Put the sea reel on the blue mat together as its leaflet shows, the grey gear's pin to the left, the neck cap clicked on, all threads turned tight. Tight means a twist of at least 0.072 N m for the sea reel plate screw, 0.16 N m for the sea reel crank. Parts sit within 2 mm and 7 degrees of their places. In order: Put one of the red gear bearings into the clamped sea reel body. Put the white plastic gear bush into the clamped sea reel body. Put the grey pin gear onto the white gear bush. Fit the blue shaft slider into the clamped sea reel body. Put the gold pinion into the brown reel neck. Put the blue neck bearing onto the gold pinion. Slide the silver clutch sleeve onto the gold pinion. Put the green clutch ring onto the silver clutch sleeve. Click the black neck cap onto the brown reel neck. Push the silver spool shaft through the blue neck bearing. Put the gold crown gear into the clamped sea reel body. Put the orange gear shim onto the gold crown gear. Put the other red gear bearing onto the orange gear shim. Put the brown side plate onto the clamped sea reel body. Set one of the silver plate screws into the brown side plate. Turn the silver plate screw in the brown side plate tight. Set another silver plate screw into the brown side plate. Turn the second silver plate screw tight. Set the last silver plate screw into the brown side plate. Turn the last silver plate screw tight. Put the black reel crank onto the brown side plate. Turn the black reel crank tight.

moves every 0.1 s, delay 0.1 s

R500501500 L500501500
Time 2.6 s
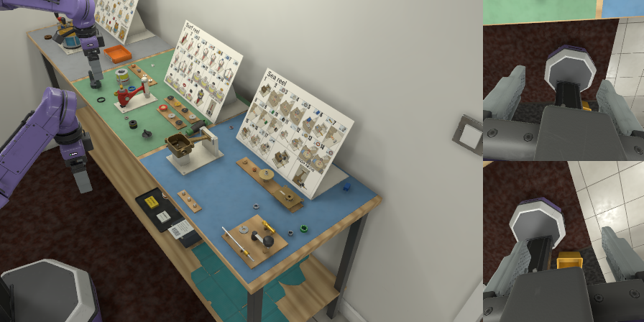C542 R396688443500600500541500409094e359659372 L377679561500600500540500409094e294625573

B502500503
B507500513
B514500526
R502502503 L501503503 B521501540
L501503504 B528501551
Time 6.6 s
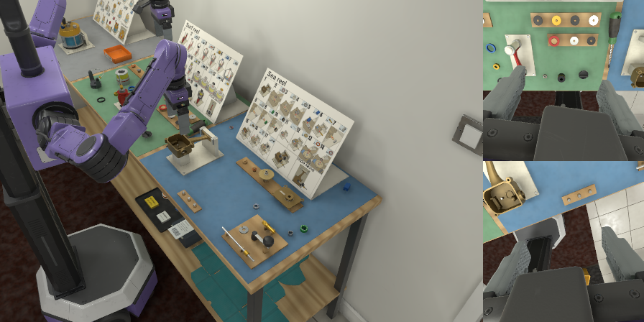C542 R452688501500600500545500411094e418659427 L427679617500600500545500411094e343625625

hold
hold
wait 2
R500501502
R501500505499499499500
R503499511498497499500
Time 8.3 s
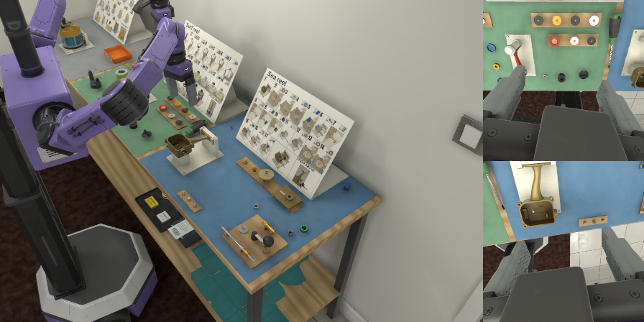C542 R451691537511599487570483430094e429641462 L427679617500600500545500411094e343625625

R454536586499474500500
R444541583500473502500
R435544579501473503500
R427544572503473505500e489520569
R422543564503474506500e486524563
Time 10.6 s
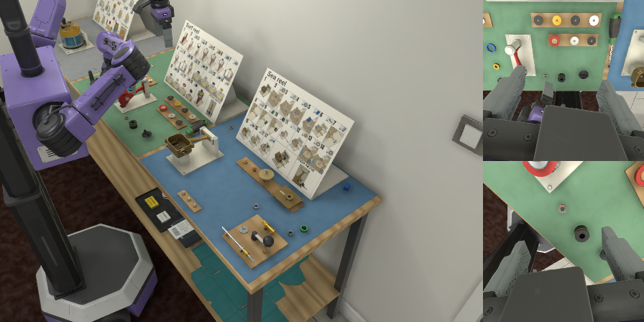C542 R379730604500600500599500513094e416657531 L427679618500600500545500411094e343625625

R499515501500497500480e501509503 L496500509
R499530503500493500460e501519508 L492499521500498500500
R498551506500486500460e501533512 L485498539500495500500
R498563508500481500478e499540514 L480497552500492500500
R498563506500482499500e497537512 L476496560500490500500
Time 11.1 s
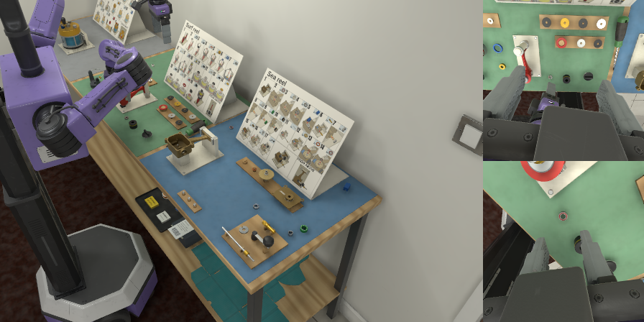C542 R378744606500600500596501527032e416667535 L422678629500600500549500413094e338627630

R499551504501487499500e498531508 L475495562500489500500
R499530501e499517504 L474495562500488500500
Re500506501 L475495562501488500500
L475495562501488501500
R500501500500500500500 L475496562501488501500
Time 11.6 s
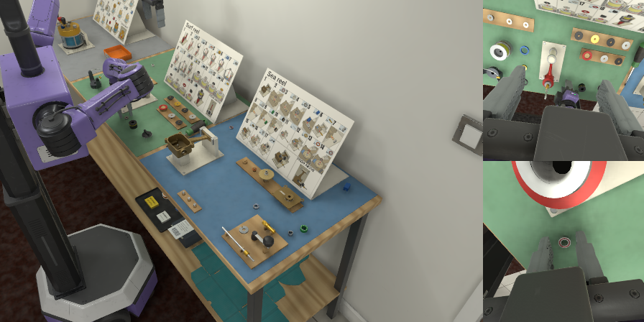C542 R378758607500600500593499538032e415676537 L411676657500600500564499423094e330630637

L474496563500488500500
L475498562501488500500e497511513
L476503560501489500500
L478510554501491501500
L484518540501494501500
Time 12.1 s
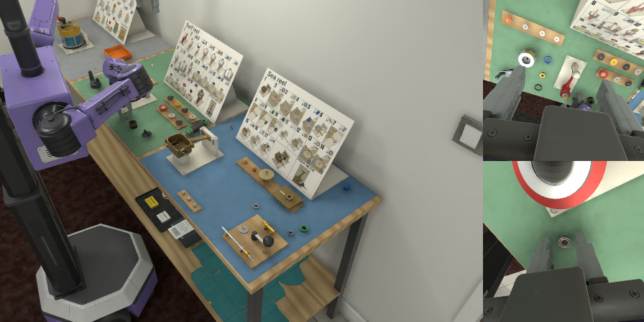C542 R378758607500600500593500538032e415675537 L401675682501600500576499435094e328634642

L491521524501497500500
L497517510
hold
hold
hold
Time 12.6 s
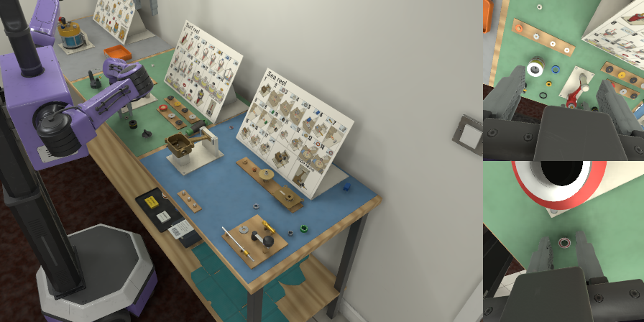C542 R378758607500600500593500538032e415675537 L398681691500600500578500438094e328638645

hold
hold
hold
L500501499
hold
L500502499
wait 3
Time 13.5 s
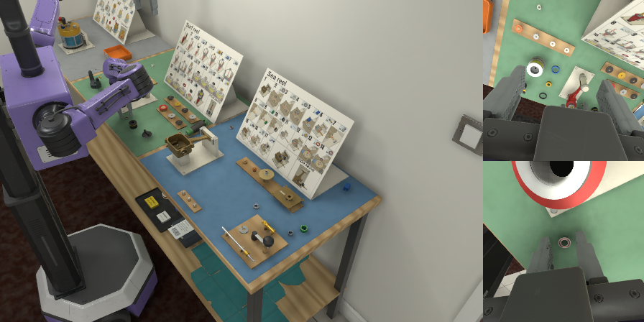C542 R378758607500600500593500538032e415675537 L398681691500600500578500438094e328638645

R500503500
R500506501
R500507501
R500507501
R500505500
hold
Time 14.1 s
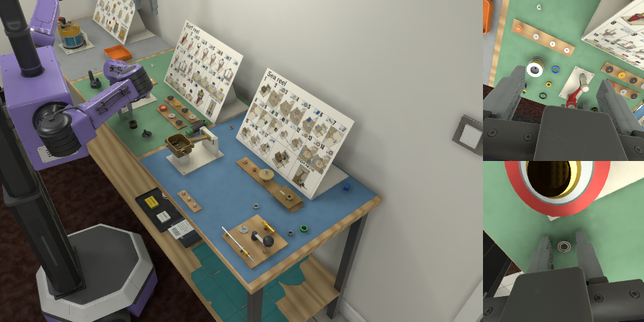C542 R378760608500600500593500538032e415676538 L398681691500600500578500438094e328638645

R500502499
hold
R500502500500500500468
hold
R500501500
hold
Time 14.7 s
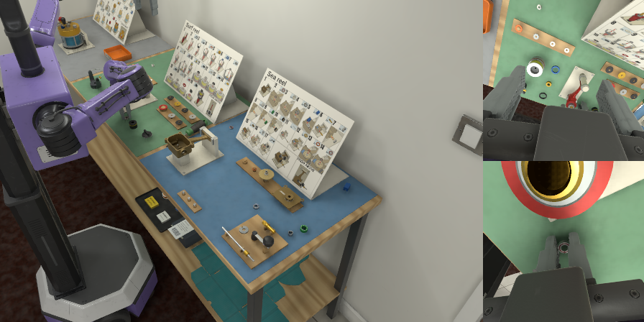C542 R378760607500600500593500538016e415677538 L398681691500600500578500438094e328638645

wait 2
R503490496
R509479491500499500500
R522469478500498500500e525477476
R534468464500496500500e536476462
R544471453499495500500e542477450
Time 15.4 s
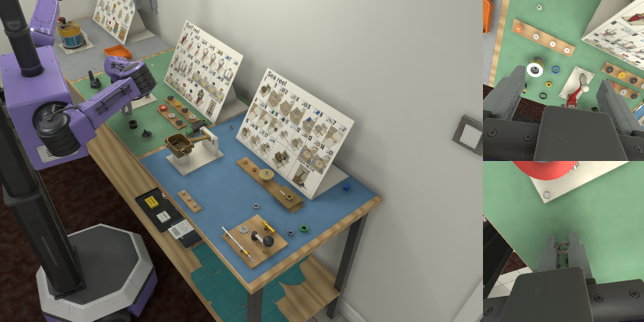C542 R382753603500600501592499539016e418672534 L398681691500600500578500438094e328638645

R549476448499494500500e540480444
R550480447499494500500e535483441
R550482446499494500500e531486436
R550482446499494500500e525489435
R551482445499494500500e520492432
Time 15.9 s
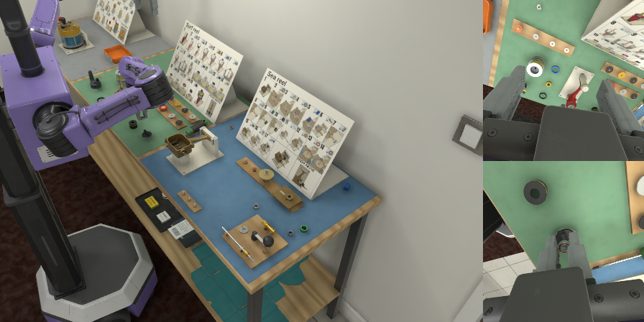C542 R406741578500600501588499548016e438663503 L398681691500600500578500438094e328638645

R551482446499494500500e514495432
R551482445498494500500e508496432
R551482446498494500500e503500432
R551483446499494500500e498503432
R550488446499494500500e494508437
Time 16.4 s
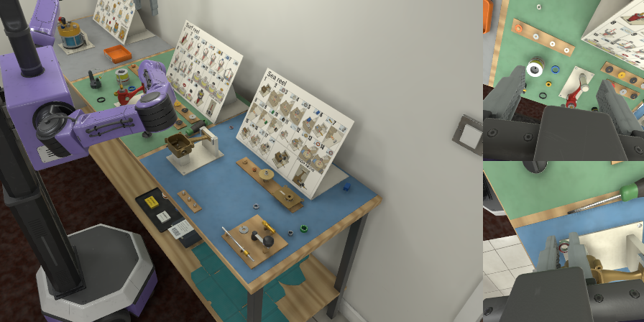C542 R427733556500600501583500555016e442662478 L398681691500600500578500438094e328638645

R548494448499494499500
R537506460
R524515474
R512516487
hold
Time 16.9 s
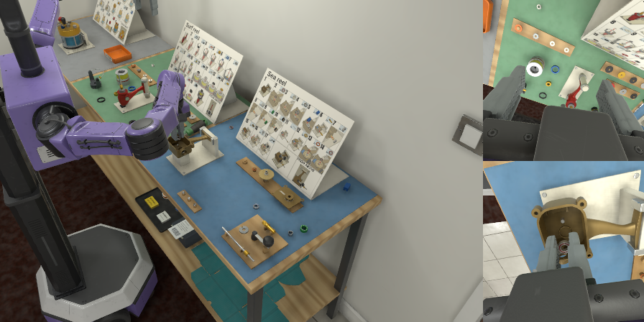C542 R443733538500600501580500560016e439667455 L398681690500600500578500438094e328638645

hold
hold
hold
R500507501
R500513501500499500500
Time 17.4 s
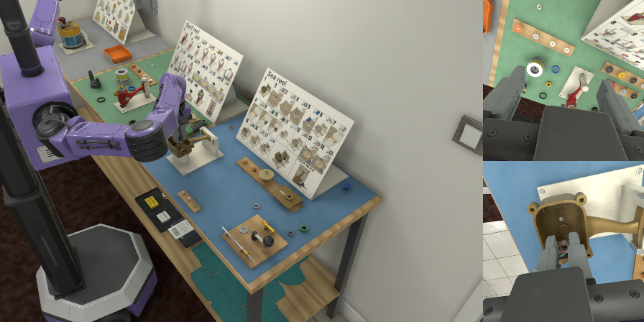C542 R444734537500600500580500560016e439668454 L398681691500600500578500438094e328638645

R499519501 L500501500
R500519500
R499517500
R500513500e501506500
R500509500e501506500
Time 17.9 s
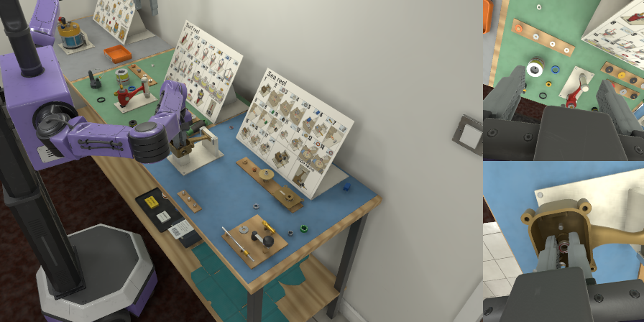C542 R444741538500600500579500561016e440670455 L398681691500600500578500438094e328638645

R500507500
R500505500
R500505500
R500504500
R500504500
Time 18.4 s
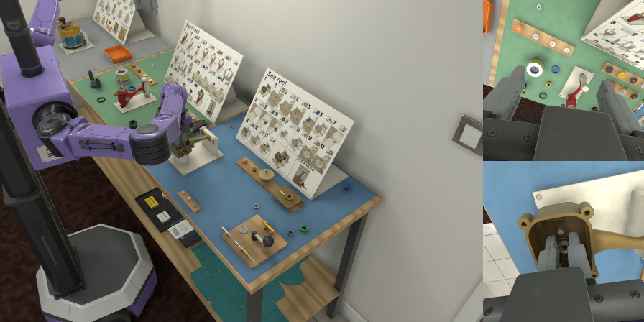C542 R444744538500600500579500561016e440672455 L398681691500600500578500438094e328638645

hold
R500503500
hold
hold
R500502500500500500510
R500502500500500500505
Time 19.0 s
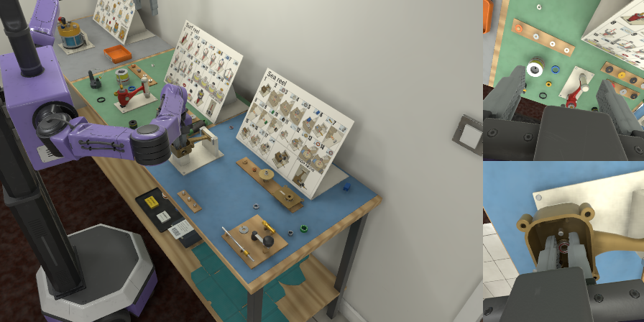C542 R444744538500600500579500561016e441673455 L398681691500600500578500438094e328638645

hold
hold
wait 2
R500489500 L499501502
R500476500 L498505505500500500488
R501456499 L496521511500502500500
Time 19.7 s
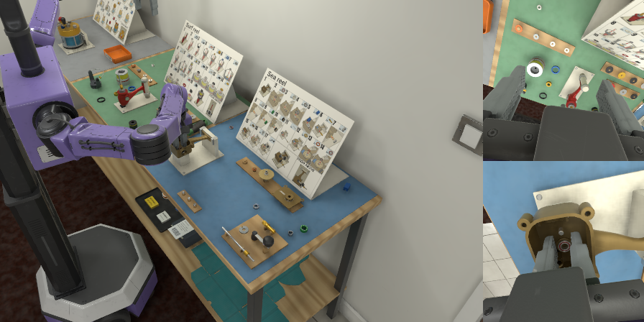C542 R444741538500600500579500561021e440671455 L398682691500600500578500438086e328638645

R501443497500500500504e492476493 L493540517500503500479e496517513
R504435493500501500500e490475490 L492556521500505500500e494524517
R508435489500502501503e488476488 L492563524500506500483e495527517
R514443481499502501500e487480484 L493566524500507500500e497526516
R520454472499502501503 L492566523500507500483e500527515
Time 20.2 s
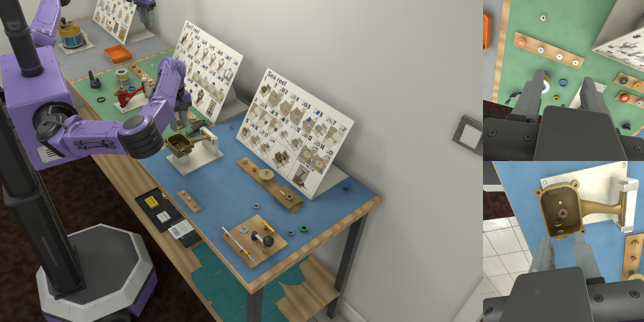C542 R446716535500600501580499560028e437663451 L395701699500600500574500433048e326645650

R526471462499502500500 L492565522500507500500
R531487455500503500503 L492565523500507500495
R535503450 L493566523501507500500
R538515446499503500504 L493567523501507499500
R539524445499503500500 L493567521501506499500
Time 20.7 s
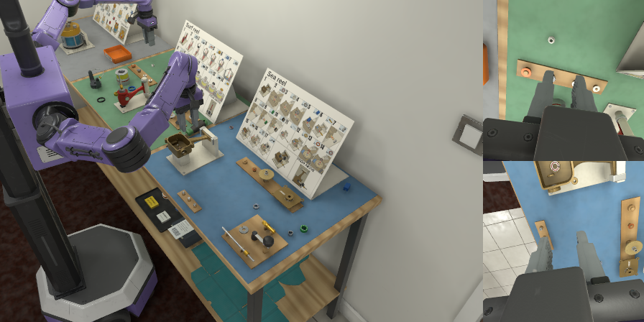C542 R460708515500600501582499557038e429664437 L391733711499600499565500424026e330661657

R538529445499503500503 L494564519501506499500
R538531446499503500500 L496555513
R537532446499503500503 L498543508501503500500e509524502
R537533446 L500525503
R537535446500503500500
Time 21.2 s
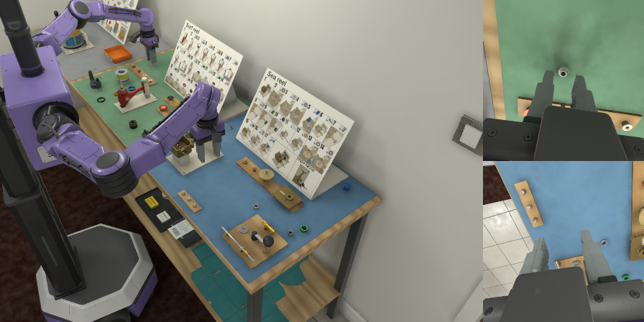C542 R475719493500600500584500554044e424672428 L389755716499600500561500420026e335672658

R536537447
R535539448499503499500
R535540449499503499500
R534542451499503499500
R532546453e505509503
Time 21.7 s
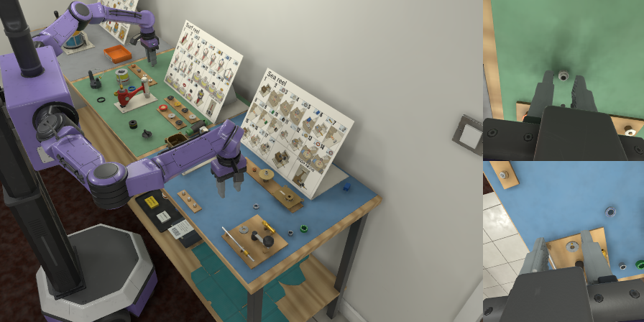C542 R491735471499600500586500550044e421678424 L389756716500600500560500420026e335673659

R528549458499502499500e507510505
R520547470
R511540483
R504525493
R501512497
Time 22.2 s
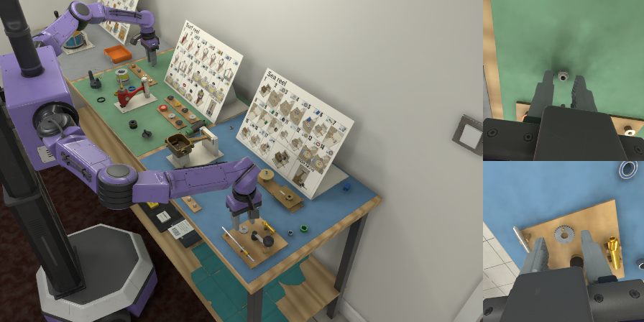C542 R500754457499600500588501548044e424681427 L389756716500600500561500420026e335673659

hold
hold
hold
L501504500
L501507500
L501508500
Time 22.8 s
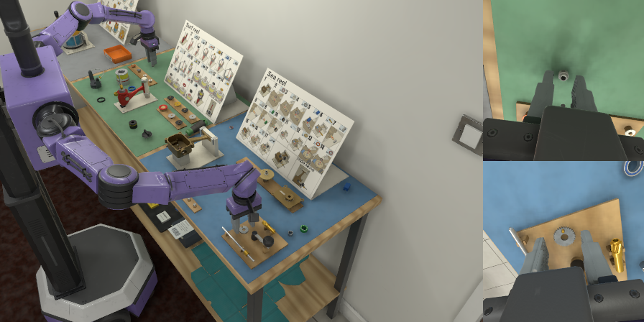C542 R500755456500600500588500548044e424682427 L389757716500600500561500420026e336674658

L500507500
L500505500
L500504500
hold
hold
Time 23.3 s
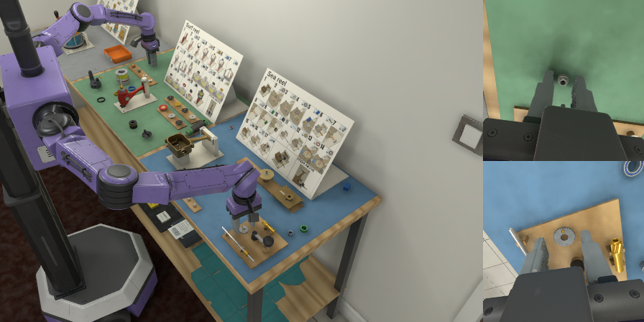C542 R500755456500600500588500548044e424682427 L389759716500600500560500420026e336675658

hold
L500502500500500499474
hold
L500501500
hold
hold
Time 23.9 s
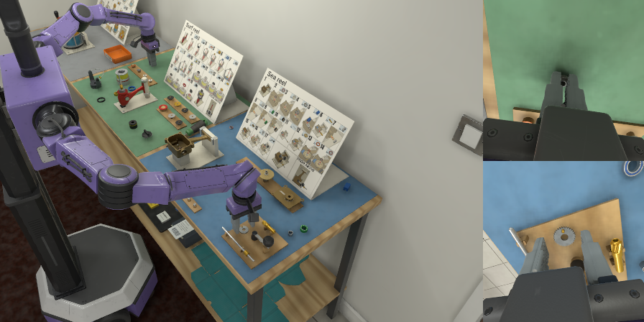C542 R500755456500600500588500548044e424682427 L390759716500600500560500420008e336675659

hold
L501490496
L503478489500501500500
R500501500 L508466474500504500500
L512462457499507500500
L517463444499512500500e476468496
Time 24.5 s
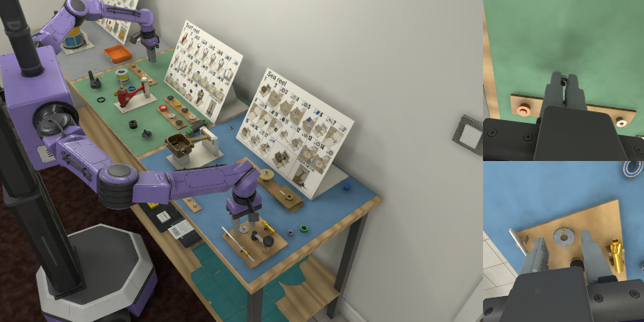C542 R500755456500600500588500548044e424682427 L392749708501600501557500418008e330666658

L518468437499516501500e479473495
L519472435499518501500
L519475434499519501500
L519476433499519500500
L520478432499520500500e501481491
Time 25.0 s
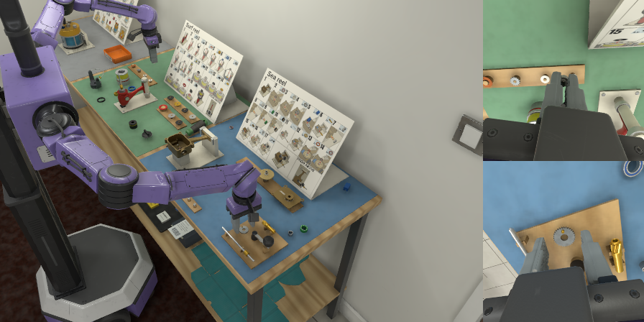C542 R500755456500600500588500548044e424682427 L400736680501600500534500406008e324655656

L520479432499520500500e506483491
L520481432499520501500e511483490
L520483432500519501500e516481488
L520485431500519501500e520482487
L521487430499519500500e523483485
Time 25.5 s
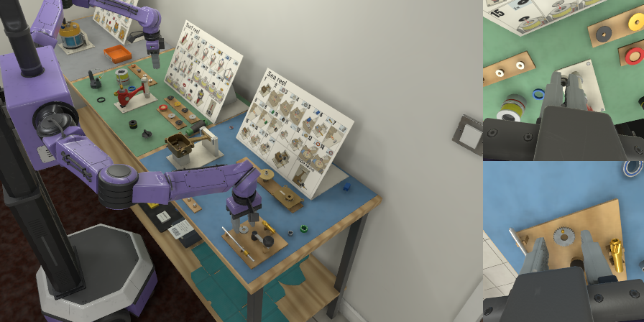C542 R500755456500600500588500548044e424682427 L409727649500600501504501400008e329647651

L521488430499520500500e526484483
L521490430499520500500e529486481
L521491430499519500500e531487479
L520493429499519500500e533489477
L521494429499519500500e535491475
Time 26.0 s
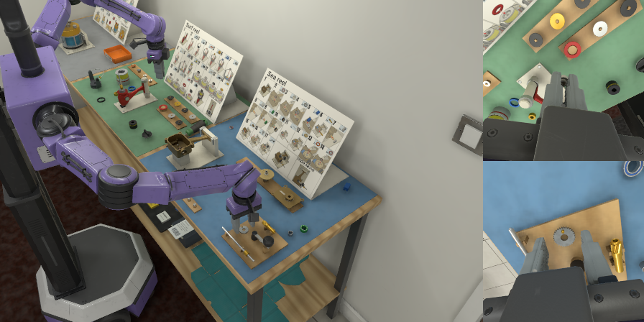C542 R500755456500600500588500548044e424682427 L418722621500600500477500403008e340641644

L521497428499520500500e537494473
L521498429499520500500e538496470
L521500428499519500500e538499467
L521502429499519499500e538502464
L521504428499519499500e538506462
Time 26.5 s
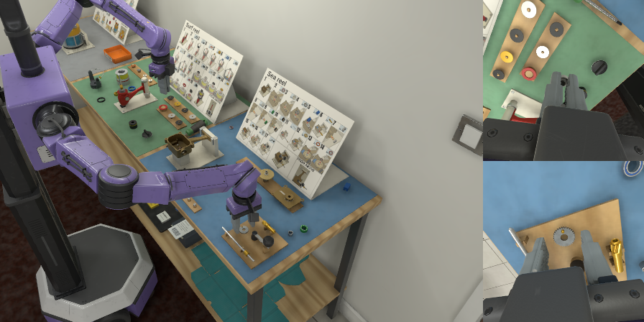C542 R500755456500600500588500548044e424682427 L427720590499600500450500414008e357639631

L521506429499519499500e537509460
L521508429499519500500e537513456
L521510429499519500500e535517454
L521515430499516499500e532520451
L519521434499513499500e528524451
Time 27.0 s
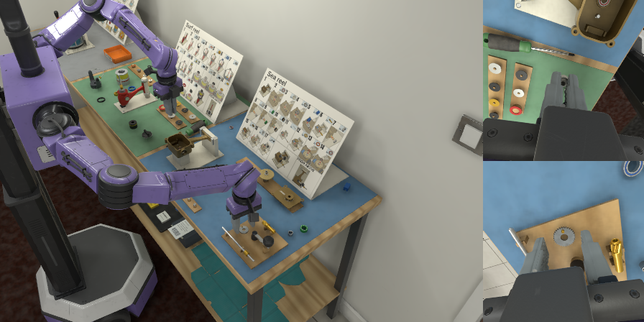C542 R500755456500600500588500548044e424682427 L436723558499600500427499432008e374643612

L515527450500508499500e522525461
L509529468e515521474
L505521485499501499500
hold
L501503499
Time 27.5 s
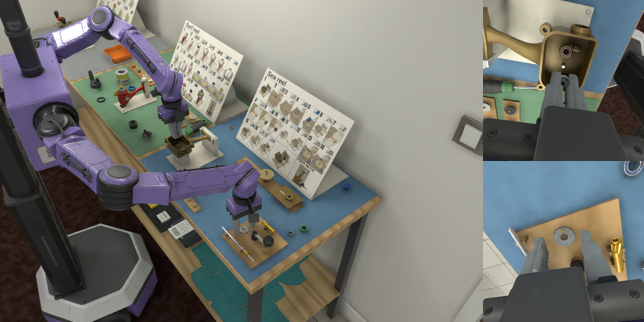C542 R501755456500600500588500548044e424682427 L441733541499600501421500439008e383653596

hold
hold
L500508500
L500514500
L500518501
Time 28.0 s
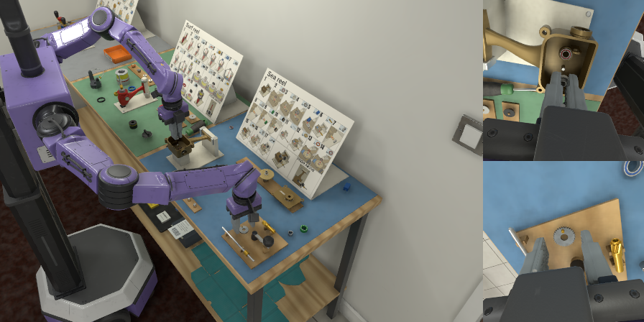C542 R500755456500600500588500548044e424682427 L441735541500600500421500439008e384655596

L500517501
L500514500
L499510500
L499507500
L499505500
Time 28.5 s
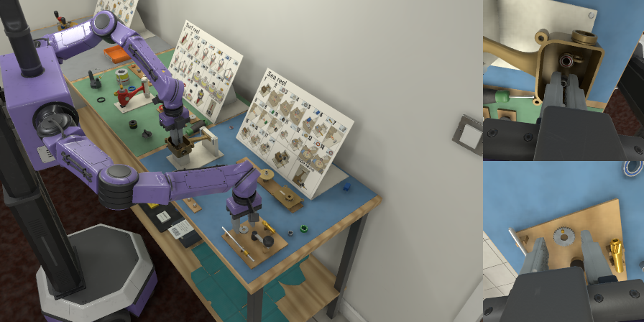C542 R500755456500600500588500548044e424682427 L441740541500600500421500439008e385657595

L500505500
L500505500
L500505501
L500506500
L500506500
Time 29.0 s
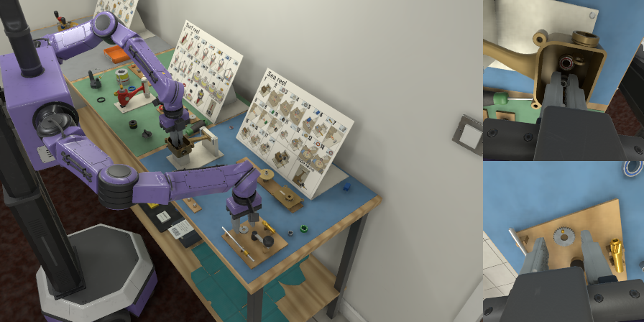C542 R500755456500600500588500548044e424682427 L441742541500600500421500439008e385658595

L500505500
hold
L500502500
hold
hold
L500501500500500500510
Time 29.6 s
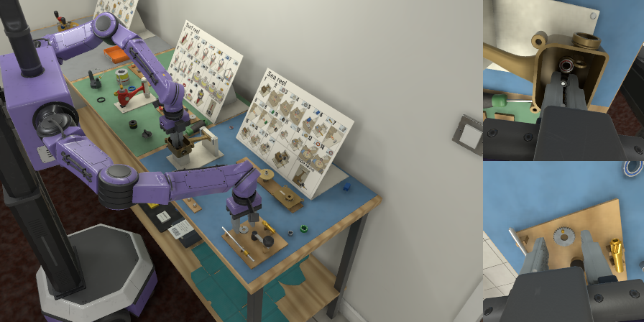C542 R500755456500600500588500548044e424682427 L441743541500600500421500439008e385658595

L500501500500500500509
hold
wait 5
L499501501
hold
hold
